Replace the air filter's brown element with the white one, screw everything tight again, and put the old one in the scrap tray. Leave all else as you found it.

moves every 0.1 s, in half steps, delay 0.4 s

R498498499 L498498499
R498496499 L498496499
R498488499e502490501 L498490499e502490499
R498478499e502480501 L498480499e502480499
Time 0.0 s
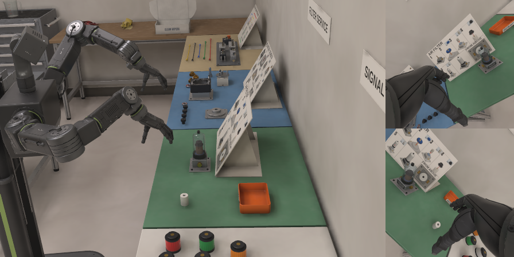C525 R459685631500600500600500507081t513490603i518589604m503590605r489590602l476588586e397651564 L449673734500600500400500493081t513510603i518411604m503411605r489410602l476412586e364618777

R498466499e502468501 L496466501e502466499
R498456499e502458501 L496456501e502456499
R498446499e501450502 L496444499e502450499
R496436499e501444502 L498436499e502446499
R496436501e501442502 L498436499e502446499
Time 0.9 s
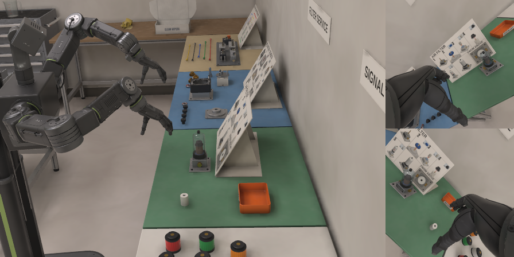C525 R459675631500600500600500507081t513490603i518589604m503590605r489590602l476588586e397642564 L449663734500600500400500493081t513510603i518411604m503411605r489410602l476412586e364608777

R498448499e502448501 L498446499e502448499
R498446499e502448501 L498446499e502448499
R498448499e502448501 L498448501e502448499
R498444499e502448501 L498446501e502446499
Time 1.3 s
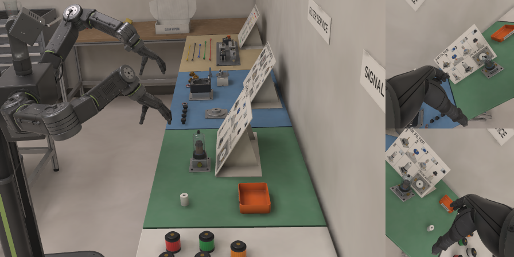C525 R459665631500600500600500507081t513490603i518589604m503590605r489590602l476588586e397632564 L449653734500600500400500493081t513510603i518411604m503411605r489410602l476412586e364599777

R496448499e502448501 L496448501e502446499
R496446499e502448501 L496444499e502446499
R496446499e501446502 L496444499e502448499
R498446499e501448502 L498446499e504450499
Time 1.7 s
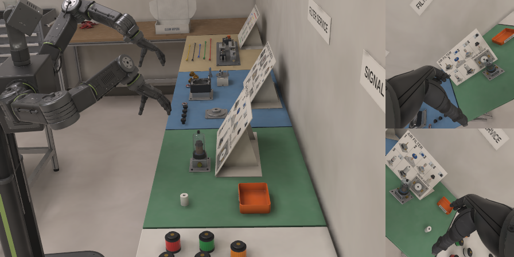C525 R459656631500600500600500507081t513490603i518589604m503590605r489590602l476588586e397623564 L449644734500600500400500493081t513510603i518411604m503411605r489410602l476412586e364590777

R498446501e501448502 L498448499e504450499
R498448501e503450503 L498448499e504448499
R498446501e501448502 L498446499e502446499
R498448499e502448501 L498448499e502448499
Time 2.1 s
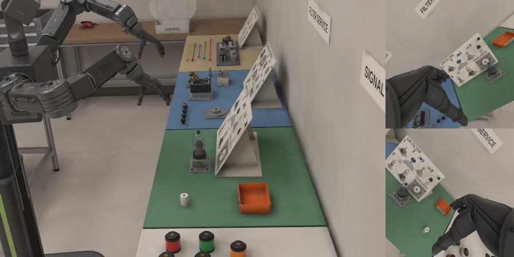C525 R459647631500600500600500507081t513490603i518589604m503590605r489590602l476588586e397614564 L449635734500600500400500493081t513510603i518411604m503411605r489410602l476412586e364581777

R498448499e502450501 L498448499e502448499
R496448499e502450501 L496446501e502448499
R496446499e502448501 L496446501e502448499
R498448499e502448501 L496448501e504448499
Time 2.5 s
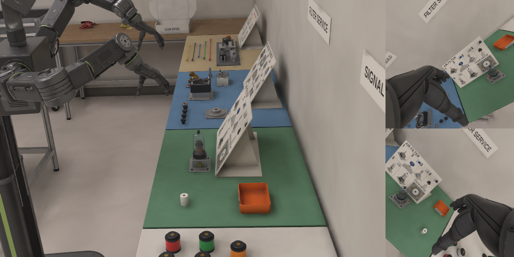C525 R459638631500600500600500507081t513490603i518589604m503590605r489590602l476588586e397605564 L449626734500600500400500493081t513510603i518411604m503411605r489410602l476412586e364572777

R498456499e502450501 L498456499e506450500
R498468499e502460501 L498468499e506458500
R498480499 L498482499
hold
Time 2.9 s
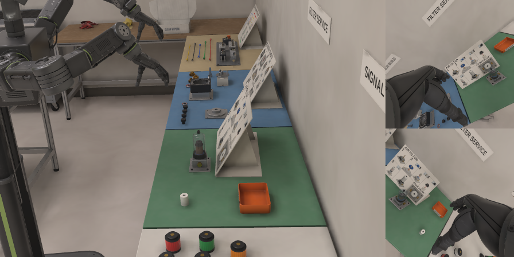C525 R459629631500600500600500507081t513490603i518589604m503590605r489590602l476588586e397596564 L449617734500600500400500493081t513510603i518411604m503411605r489410602l476412586e364563777

hold
hold
R496496501 B502500500
B508500499
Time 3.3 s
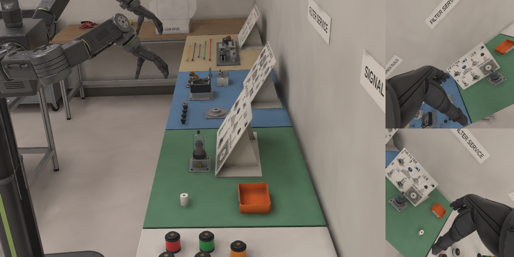C525 R459623631500600500600500507081t513490603i518589604m503590605r489590602l476588586e397589564 L449611734500600500400500493081t513510603i518411604m503411605r489410602l476412586e364555777

B516500497
B525500495
B533501493
B540501492
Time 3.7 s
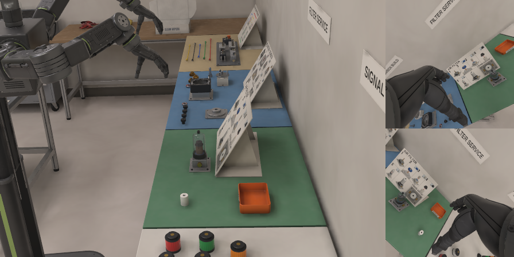C525 R459622631500600500600500507081t513490603i518589604m503590605r489590602l476588586e397589564 L449611734500600500400500493081t513510603i518411604m503411605r489410602l476412586e365555777

B546501492
B550500491
B553500490
L494496499 B555500489
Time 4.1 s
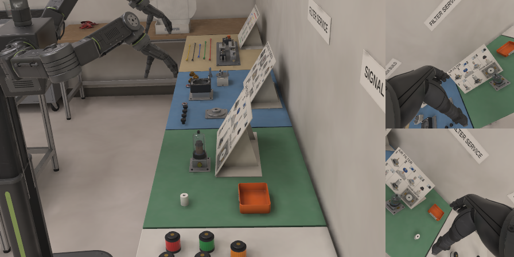C525 R470622630500600500600500505081t513490603i518589604m503590605r489590602l476588586e405589564 L462611733500600500400500495081t513510603i518411604m503411605r489410602l476412586e376555777

B555501490
B553501490
B550500491
B546500491
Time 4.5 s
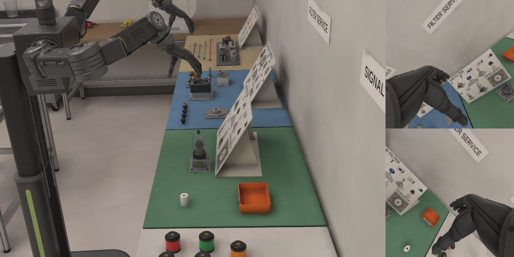C525 R490623627500600500600500502081t513490603i518589604m503590605r489590602l476588586e422589563 L485611731500600500400500498081t513510603i518411604m503411605r489410602l476412586e399555777

B541501492
B534501494
B526500495
B518500497
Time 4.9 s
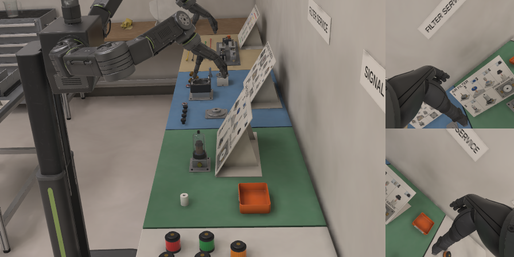C525 R511623624500600500600500500081t513490603i518589604m503590605r489590602l476588586e441589562 L509611728500600500400500500081t513510603i518411604m503411605r489410602l476412586e424555776

B509500498
hold
hold
hold
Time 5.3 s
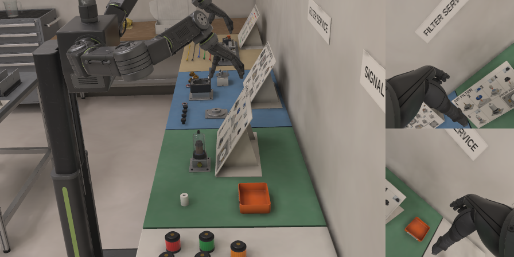C525 R523623622500600500600500498081t513490603i518589604m503590605r489590602l476588586e454589561 L523611726500600500400500502081t513510603i518411604m503411605r489410602l476412586e440555776

hold
hold
hold
hold
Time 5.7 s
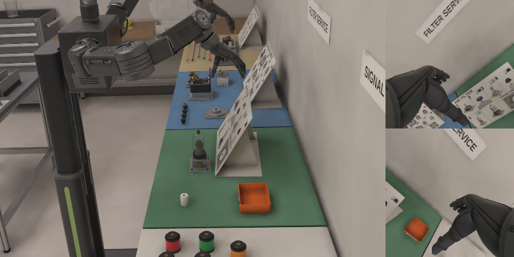C525 R523622621500600500600500498081t513490603i518589604m503590605r489590602l476588586e455589560 L523610725500600500400500502081t513510603i518411604m503411605r489410602l476412586e442555775

hold
hold
E492511
E475534
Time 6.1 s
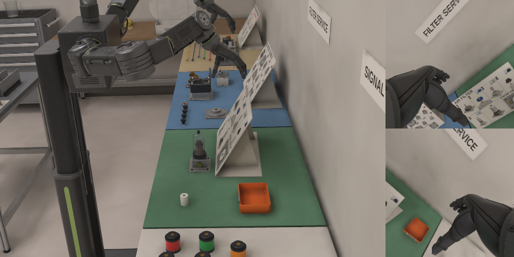C525 R525623621500600500600500498081t513490603i518589604m503590605r489590602l476588586e456589561 L524611725500600500400500502081t513510603i518411604m503411605r489410602l476412586e443555775

L500500500 E457556
E451564
E462550
hold
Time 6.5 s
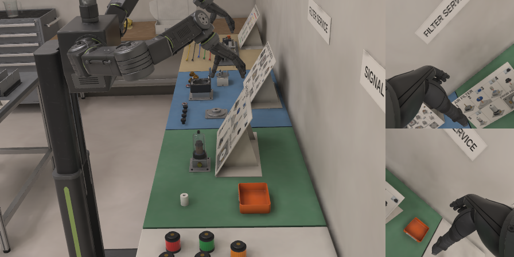C525 R524622621500600500600500498081t513490603i518589604m503590605r489590602l476588586e456589561 L523611725500600500400500502081t513510603i518411604m503411605r489410602l476412586e443555775

hold
hold
R498500500
hold
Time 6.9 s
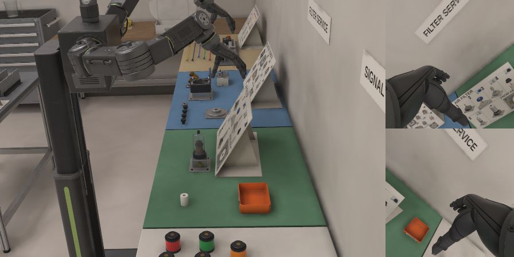C525 R524623621500600500600500498081t513490603i518589604m503590605r489590602l476588586e456589561 L524611725500600500400500502081t513510603i518411604m503411605r489410602l476412586e443555775

hold
hold
hold
Li501500500r500513501l500504502
Li502500500m501500500r500537494l502524506
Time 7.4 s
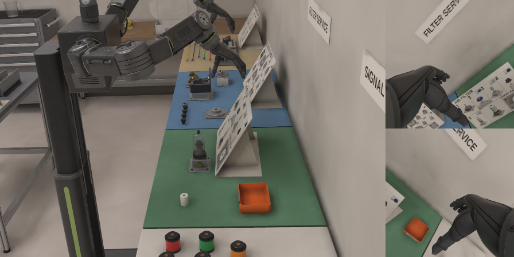C525 R524623621500600500600500498081t513490603i518589604m503590605r489590602l476588586e456589561 L524611725500600500400500502081t513510603i518411604m503411605r489410602l476412586e443555775

Lm502500500r502553471l505549493
Lr502542456l506550469
Ll504530460
Lr501504482
Ll500500490
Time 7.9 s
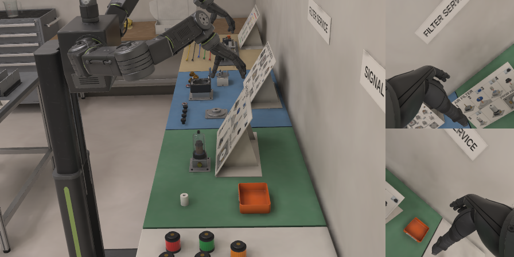C525 R524623621500600500600500498081t513490603i518589604m503590605r489590602l476588586e456589561 L524611725500600500400500502081t513510603i519411604m504411605r489435601l477427591e443555775

Lr500500496l500499496
Lr500499496
Ri501500500r500487501l500496502
Ri502500500m501500500r500463494l502476506
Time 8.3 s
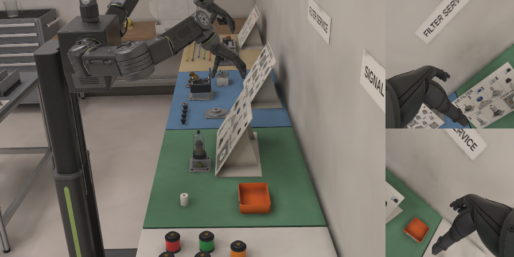C525 R524623621500600500600500498081t513490603i518589604m503590605r489590602l476588586e456589561 L524611725500600500400500502081t513511603i520411604m505411605r492467559l482468553e443555775

Rm502500500r502447471l505451493
Rr502458456l506450469
Rr502482463l504470462
Rr501496482l501492471
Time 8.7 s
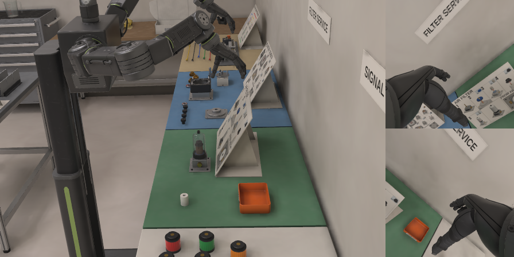C525 R524623621500600500600500498081t513490603i518589604m503590605r489583603l476585587e456589561 L524611725500600500400500502081t513511603i520411604m505411605r492466556l482467550e443555775

hold
Rr500500496
R496500504502500500500l501501498
R492506514510502504500
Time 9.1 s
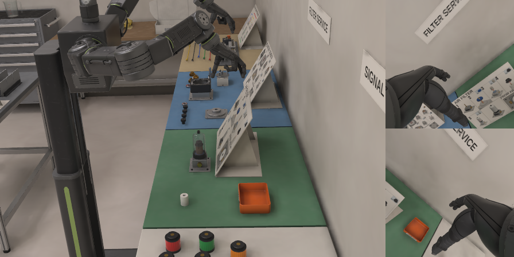C525 R524623621500600500600500498081t513490603i520589604m505590605r491534561l482532558e456589561 L524611725500600500400500502081t513511603i520411604m505411605r492466555l482467550e443555775

R487518530524506507500r500500499
R479528550540512515500
R469538571556518523500
R460540589571526533500e508550498
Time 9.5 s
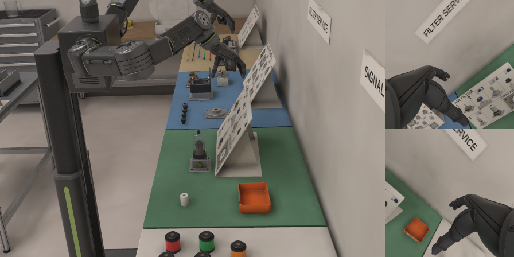C525 R524623622500600501600500498081t513489603i520589604m505590605r492534556l482533551e456589561 L524611725500600500400500502081t513511603i520411604m505411605r492466555l482467550e443555775

R448538601585536544500e508564500
R440530609597544560500e506574498
R434520613608554576500e500582500
R432504609614564594500e492592498
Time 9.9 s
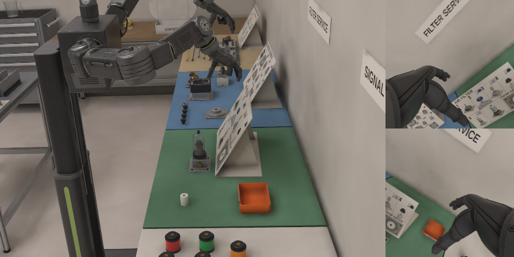C525 R520628631492596525599511491081t513489603i520589604m505590605r492534556l482533550e457592561 L524611725500600500400500502081t513511603i520411604m505411605r492466555l482467550e443555775

R436488597616570614500e484598498
R444474577619574634500e474600499
R461464557619576652500e464600497
R491444536627572657500e460602503
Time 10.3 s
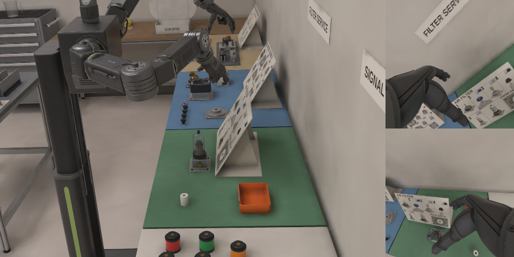C525 R510632652477561576584552484081t513489603i520589604m505590605r492534556l482533550e458603560 L524611725500600500400500502081t513511603i520411604m505411605r492466555l482467550e443556775

R532422513639570651500e460604511
R564422481649570645500e456608519
R581454442653568647500
R584512404651566649500
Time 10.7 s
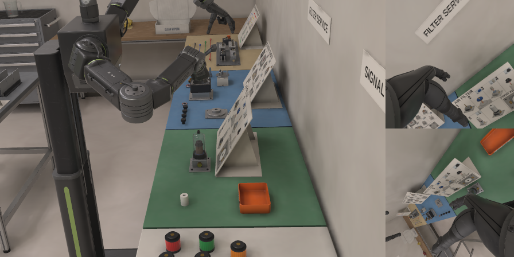C525 R503625666501484599519597515081t513489603i520589604m505590605r492534556l482533550e454619560 L524611725500600500400500502081t513511603i520411604m505411605r492466555l482467550e443555775

R579580374645568651500e409618532
R561646359633572653500e395610534
R529700359619574652500e387596534
R487734370605574650500e385578532
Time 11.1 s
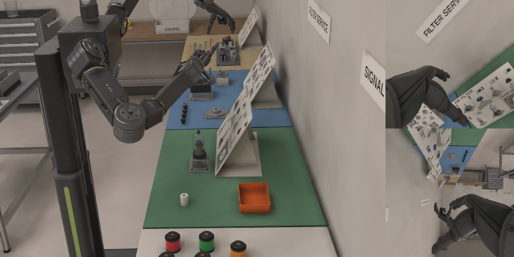C525 R515612661570448549471542586081t513489603i520589604m505590605r492534556l482533550e447636562 L524611725500600500400500502081t513511603i520411604m505411605r492466555l482467550e443555775

R444746391591572642500e387562530
R404736412577566634500e391548528
R375714435565560625500e396534524
R359682453552554611500e406524522
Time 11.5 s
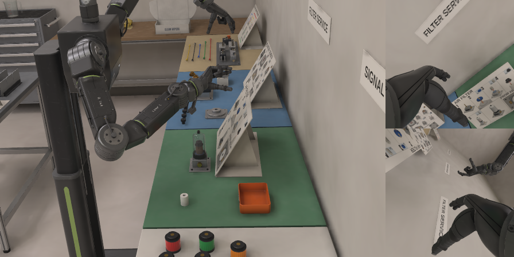C525 R526639636599515493513457589081t513489603i520589604m505590605r492534556l482533550e431653566 L524611725500600500400500502081t513511603i520411604m505411605r492466555l482467550e443555775

R357648469542546597500e420514520
R370612479532536581500e434508515
R392580486523528564500e450504513
R420552492515518546500e466502511
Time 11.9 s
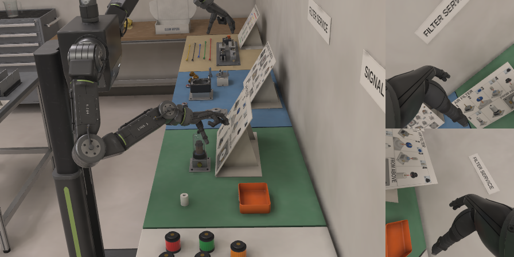C525 R510680621553584486577460550081t513489603i520589604m505590605r492534556l482533550e412662570 L524611725500600500400500502081t513511603i520411604m505411605r492466555l482467550e443555775

R452528497509512528500e482502506
R476512499
R490504500500502506500
hold
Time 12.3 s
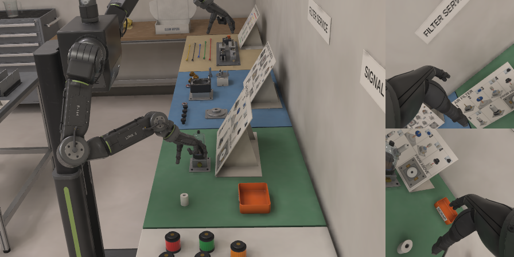C525 R488699618509600498596492527081t513489603i520589604m505590605r492534556l482533550e399664573 L524611725500600500400500502081t513511603i520411604m505411605r492466555l482467550e443555775

hold
hold
hold
hold
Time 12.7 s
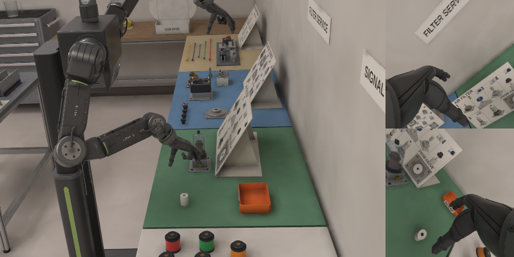C525 R483702618500600500597500523081t513489603i520589604m505590605r492534556l482533550e396664573 L524611725500600500400500502081t513511603i520411604m505411605r492466555l482467550e443555775

R498498500
hold
R496498500
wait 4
L498498500
L500496502498504496500
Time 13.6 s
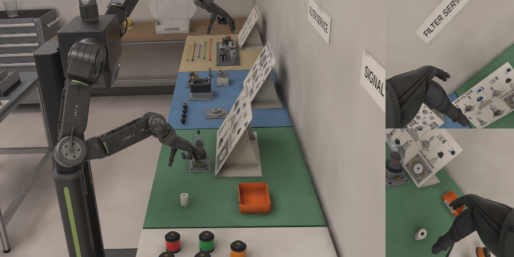C525 R483702618500600500597500524081t513489603i520589604m505590605r492534556l482533550e396664573 L524611725500600500400500502081t513511603i520411604m505411605r492466555l482467550e443555775

L504492504496508492500
L506488508492512486500
L510482510488518478500
L512474514485522472500
L514468518483526464500
L514460522481530456500e461556555
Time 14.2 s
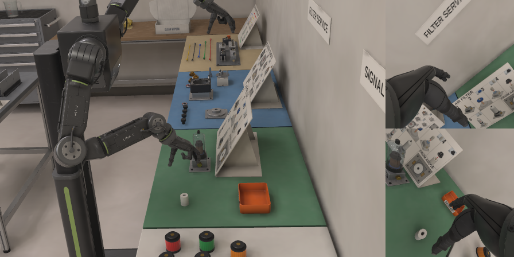C525 R483702618500600500597500524081t513489603i520589604m505590605r492534556l482533550e396664573 L524610725501600499400502504081t513511603i520411604m505411605r492466555l482467550e443556776

L513452524481532446500e455568559
L507444528481534436500e449582561
L497436534482534426500e443598561
L487430542484532416500
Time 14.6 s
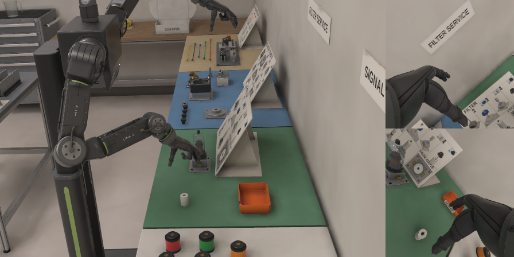C525 R483702618500600500597500524081t513489603i520589604m505590605r492534556l482533550e396664573 L527607727515598490403517515081t513511603i520411604m505411605r492466555l482467550e439562783

L477430552488528406500
L467444565496520398500
L463478567510512396500
Re502500500 L469526549524506407500e460648509
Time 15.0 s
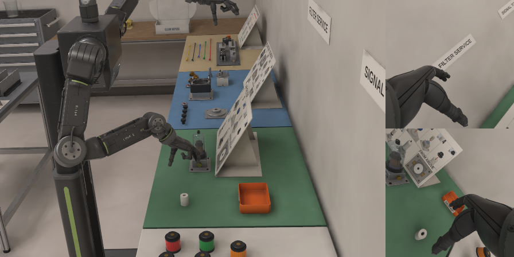C525 R483702618500600500597500524081t513489603i520589604m505590605r492534556l482533550e396664573 L530597731544586474419551530081t513511603i520411604m505411605r492466555l482467550e431575793

L480570514534504425500e482630496
L489598468543510441500e510614486
L494614426547516449500e528600479
L490618388549524451500e545590471
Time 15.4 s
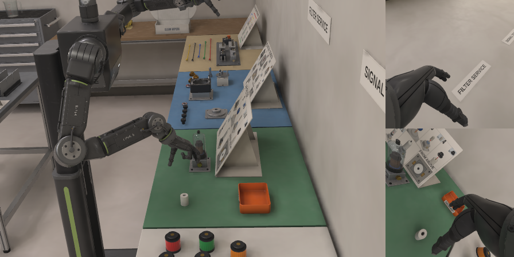C525 R483702618500600500597500524081t513489603i520589604m505590605r492534556l482533550e396664573 L527586741579549464464586536081t513511603i520411604m505411605r492466555l482467550e420598800

L479618354551534449500e557582465
L462616325555544447500e571572458
L444614301559554443500
L421614286561562439500
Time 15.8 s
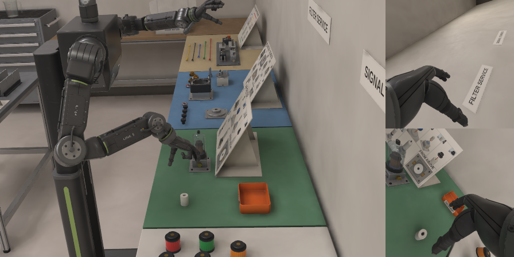C525 R483702618500600500597500524081t513489603i520589604m505590605r492534556l482533550e396664573 L525599740592521468501583556081t513511603i520411604m505411605r492466555l482467550e419619799

L399616282563572435500
L378622293565580429500e607514440
L362630315566586425500e611496436
L351640345568592419500e613482432
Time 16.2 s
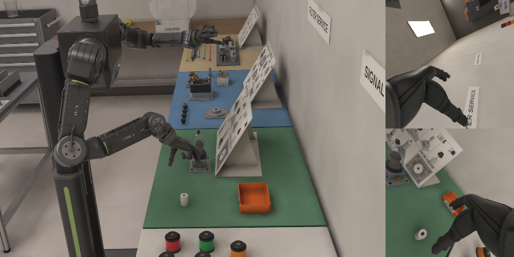C525 R483702618500600500597500523081t513489603i520589604m505590605r492534556l482533550e396664573 L520619713588504452538556574081t513511603i520411604m505411605r492466555l482467550e430633792

L347648379568598413500e614468426
L350656415568606405500e616456416
L365660457568614397500e614440408
L394658496568620393500e606434400
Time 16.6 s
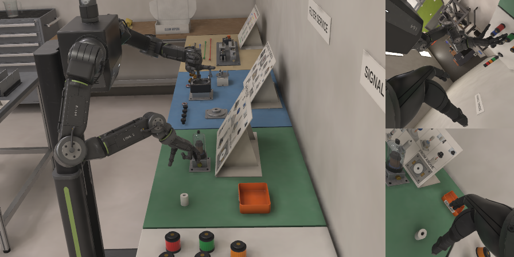C525 R483702618500600500597500523081t513489603i520589604m505590605r492534556l482533550e396664573 L501638676559496419581505559081t513511603i520411604m505411605r492466555l482467550e447638782

L435646533568620391500e596422396
L479628560566618395500e584416392
L520606578564612399500e570412397
L554580587564604407500e556412401
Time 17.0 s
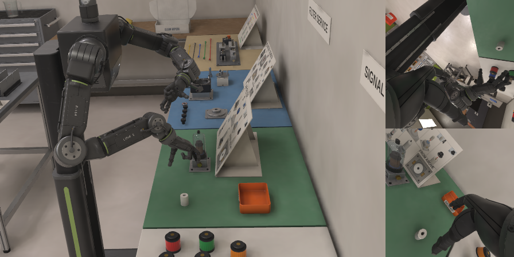C525 R483702618500600500597500523081t513489603i520589604m505590605r492534556l482533550e396664573 L474665657505513401583445497081t513511603i520411604m505411605r492466555l482467550e465633768

L578554586560594413500e542416409
L594528580558584421500e530424419
L599508570553574429500e522426426
L595492560549564437500e515438434
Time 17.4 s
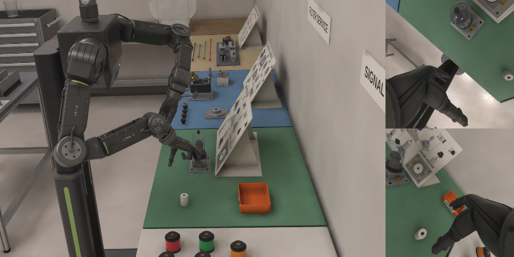C525 R483702618500600500597500524081t513489603i520589604m505590605r492534556l482533550e396663573 L465690666463557427513425435081t513511603i520411604m505411605r492466555l482467550e480620752

L587482550541552445500e509444444
L573476538533542455500
L555478527525532465500
L536482517518520478500
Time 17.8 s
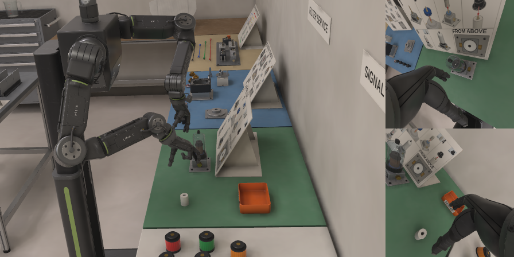C525 R483702618500600500597500524081t513489603i520589604m505590605r492534556l482533550e396663573 L480698681472591470445459427081t513511603i520411604m505411605r492466555l482467550e486607738

L520488512510510488500
L508494506
L500500504502502498500
L498500502
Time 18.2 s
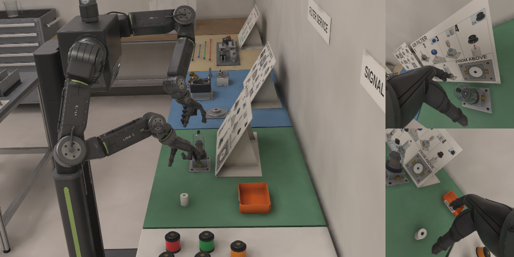C525 R483702618500600500597500524081t513489603i520589604m505590605r492534556l482533550e396663573 L494695689494600495420493441081t513511603i520411604m505411605r492466555l482467550e487598730

hold
hold
hold
hold
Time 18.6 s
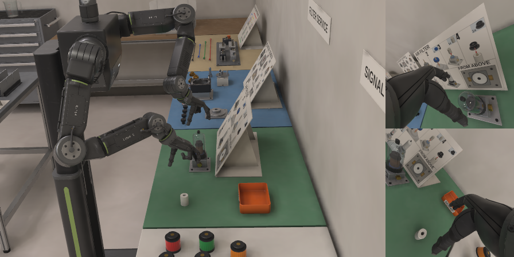C525 R483702618500600500597500524081t513489603i520589604m505590605r492534556l482533550e396663573 L497694690500600500417500445081t513511603i520411604m505411605r492466555l482467550e487597729

L496498502
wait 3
L498502502t500498501i500502501m500503500
L498504504t500495502i500505502
L496510504t500498501i500503501m500502500
L496516502500498498500t500494501i500505501m500503500
L496520502t500484503i500509502m500509501r500500498l501500498
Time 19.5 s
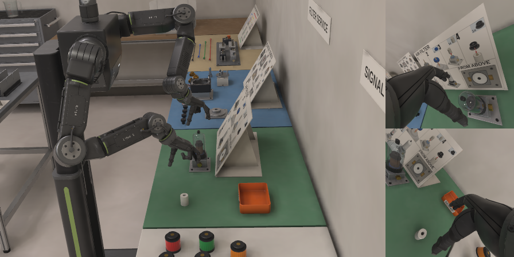C525 R483702618500600500597500524081t513489603i520589604m505590605r492534556l482533550e396663573 L497694690500600500417500445081t513511603i520411604m505411605r492466555l482467550e487597729

L498518500t500501500i500499500m500501500r500501500l501500500
L500512502r500500501
L498506502r500500501
hold
